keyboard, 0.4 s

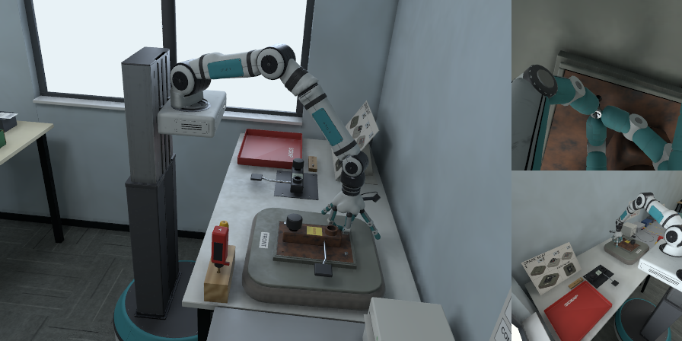R 346 848 1254, 0 100 0, -66 0 -75, 8, tips 0 -12 132, 106 -34 135, 7 10 133, -8 10 133, -106 -34 135. Base. Camera 948, 2 45 89, 100 -5 0

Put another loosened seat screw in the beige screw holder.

> a2 r25 w62 q12 x2
